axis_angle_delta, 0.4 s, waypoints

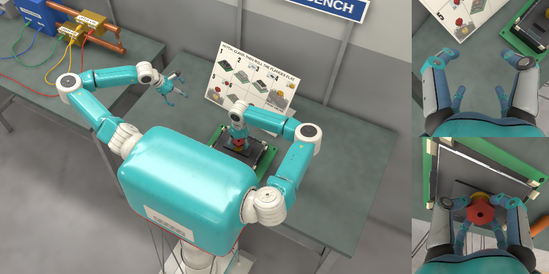R 389 -2 107, 1 -1 -100, -39 -92 0, 50, tips 0 -31 124, 31 0 124, 0 32 124, -31 0 124. L 425 323 217, 44 -35 -83, -15 -94 31, 94, tips 0 53 124, 54 0 123, 0 -54 123, -54 0 123. Base. Camera -478 -401 1522, 48 31 -82, 50 -87 -4

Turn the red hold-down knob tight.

right position: 0.0 0.0 -0.1; rotation: 0.06 -0.10 -0.99 1.8; gripper: 2.8; thumb: 0.0 2.0 -0.8; index: -2.8 0.0 -1.2; middle: 0.0 -2.7 -1.1; ring: 2.8 0.0 -1.2
left position: 0.0 0.0 0.0; gripper: 9.4; thumb: 0.0 0.0 0.0; index: 0.0 0.0 0.0; middle: 0.0 0.0 0.0; ring: 0.0 0.0 0.0
base: 0.0 0.0 0.0
